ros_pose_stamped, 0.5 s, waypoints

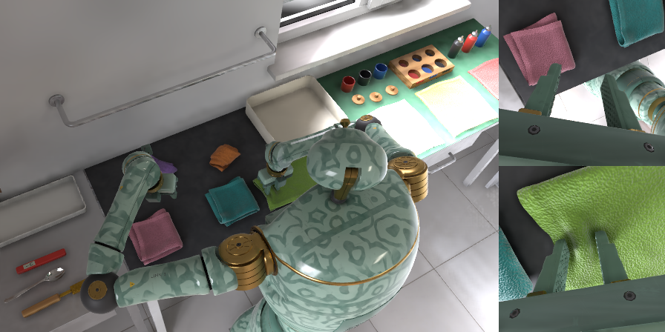R 389 -81 18, 0 1 -100, -1 -100 -1, 31. L 389 303 279, 15 -26 -95, -54 -83 14, 45. Base. Camera -288 493 1451, 46 -32 -83, -49 -87 6
right_pose: {position: {x: 0.3886, y: -0.0814, z: 0.0182}, orientation: {x: -1.000, y: 0.007, z: 0.000, w: 0.004}}
right_gripper: {position: 0.0307}
left_pose: {position: {x: 0.3890, y: 0.3028, z: 0.2787}, orientation: {x: 0.950, y: -0.272, z: 0.107, w: 0.107}}
left_gripper: {position: 0.0450}
base: {forward: 0.0000, left: 0.0000, turn_left: 0.000}

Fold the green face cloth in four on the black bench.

right_pose: {position: {x: 0.3880, y: -0.0897, z: 0.0148}, orientation: {x: -1.000, y: 0.007, z: -0.001, w: 0.006}}
right_gripper: {position: 0.0152}
left_pose: {position: {x: 0.3895, y: 0.3025, z: 0.2787}, orientation: {x: 0.950, y: -0.272, z: 0.107, w: 0.107}}
base: {forward: 0.0000, left: -0.0002, turn_left: 0.000}
